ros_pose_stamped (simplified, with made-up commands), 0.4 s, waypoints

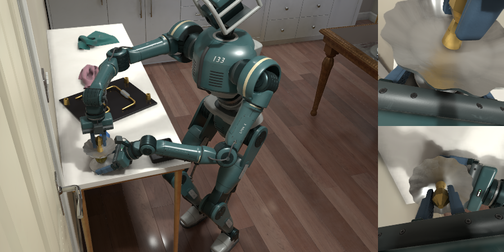R 584 -82 112, 0 0 -100, -93 38 0, 27. L 582 -82 15, 63 -60 -48, -69 -72 0, 94. Base. Camera 1119 964 1066, -55 -58 -60, -75 67 4
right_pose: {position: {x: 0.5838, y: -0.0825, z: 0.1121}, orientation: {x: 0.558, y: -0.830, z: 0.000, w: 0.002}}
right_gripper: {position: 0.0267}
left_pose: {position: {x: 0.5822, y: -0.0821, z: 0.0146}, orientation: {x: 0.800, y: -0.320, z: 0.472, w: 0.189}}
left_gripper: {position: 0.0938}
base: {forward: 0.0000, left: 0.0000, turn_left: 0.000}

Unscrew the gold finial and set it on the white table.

right_pose: {position: {x: 0.5855, y: -0.0826, z: 0.1131}, orientation: {x: 0.853, y: -0.521, z: 0.001, w: 0.002}}
right_gripper: {position: 0.0000}
left_pose: {position: {x: 0.5810, y: -0.0814, z: 0.0097}, orientation: {x: 0.803, y: -0.322, z: 0.466, w: 0.186}}
left_gripper: {position: 0.0840}
